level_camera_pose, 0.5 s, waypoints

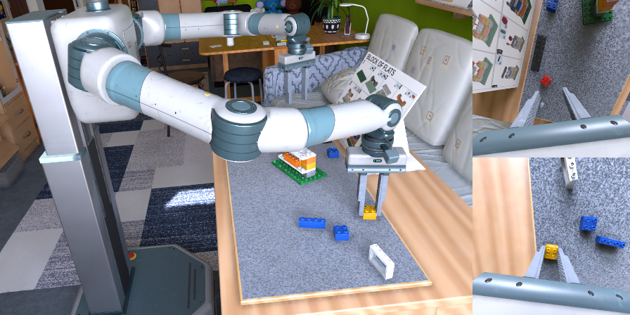R 295 598 817, 0 100 0, -99 0 12, 30. L 190 501 1392, 0 100 0, -88 0 -47, 59. Base. Camera 630, -3 47 88, 100 6 0
R574649454500600500401500512030 L548625598500600500412500453059 B500500500

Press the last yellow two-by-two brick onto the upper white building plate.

R570638460500600500400500506020
